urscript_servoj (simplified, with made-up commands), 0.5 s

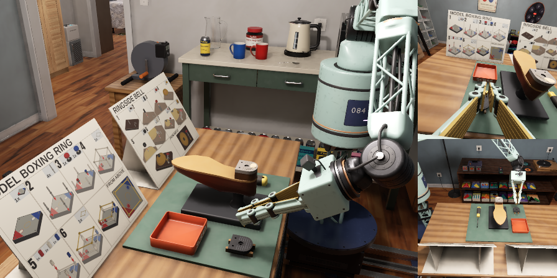R joints 20 70 67 -63 66 -49, 851 -590 936, -30 -76 -57, -93 36 1, 7. Torso joints 229. Base. Camera 1602 -733 1505, -90 5 -43, 6 100 1
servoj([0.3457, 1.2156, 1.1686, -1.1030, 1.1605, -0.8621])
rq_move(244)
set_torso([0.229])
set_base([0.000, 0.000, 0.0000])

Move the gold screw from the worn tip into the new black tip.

servoj([0.3498, 1.2679, 1.1333, -1.1268, 1.1347, -0.8408])
rq_move(255)
